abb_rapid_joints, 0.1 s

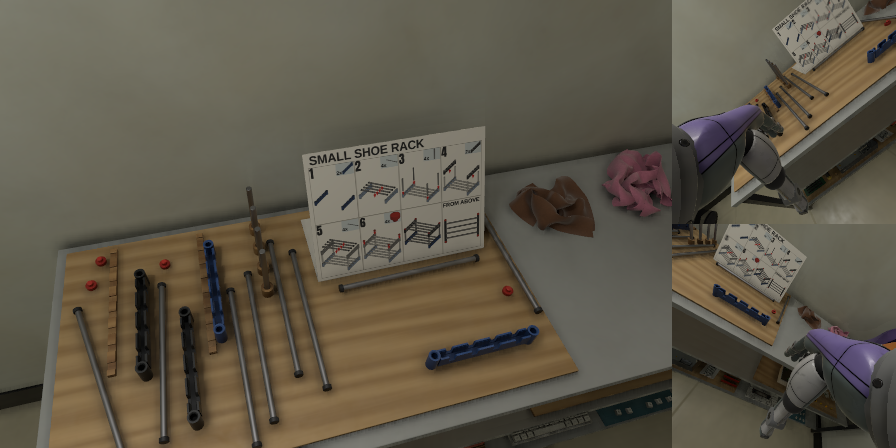R joints 61 66 -37 144 -134 90 -118, 400 -211 195, 0 0 -100, 100 0 0, 96, tips 15 -12 123, 21 106 124, 4 106 125, -13 107 122. L joints 17 55 41 105 64 -89 -8, 399 512 210, 0 0 -100, -100 0 0, 96, tips 15 12 123, 21 -106 124, 4 -106 125, -13 -107 122. Torso joints 449. Base. Camera 299 398 982, 62 -12 -77, -15 -99 3
T_ROB_R: MoveAbsJ [60.6,65.9,-37.4,143.8,-133.8,89.9,-117.9], vmax, fine, tool0;
T_ROB_R: g_MoveTo 96.0;
T_ROB_R: Set_thumb [14.9,-12.0,123.1];
T_ROB_R: Set_index [21.1,105.6,124.3];
T_ROB_R: Set_middle [3.9,106.3,125.3];
T_ROB_R: Set_ring [-12.6,106.7,121.6];
T_ROB_L: MoveAbsJ [17.2,55.1,40.9,105.3,64.2,-88.8,-8.3], vmax, fine, tool0;
T_ROB_L: g_MoveTo 96.0;
T_ROB_L: Set_thumb [15.0,12.0,123.1];
T_ROB_L: Set_index [21.1,-105.6,124.2];
T_ROB_L: Set_middle [4.0,-106.2,125.3];
T_ROB_L: Set_ring [-12.6,-106.9,121.5];
Set_torso [448.7];
Set_base [0.0,0.0,0.0];

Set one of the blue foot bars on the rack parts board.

T_ROB_R: MoveAbsJ [60.7,65.5,-37.5,143.3,-133.9,89.9,-118.2], vmax, fine, tool0;
T_ROB_L: MoveAbsJ [17.6,55.3,40.2,104.9,64.2,-88.5,-8.2], vmax, fine, tool0;
Set_base [27.0,2.4,0.5];
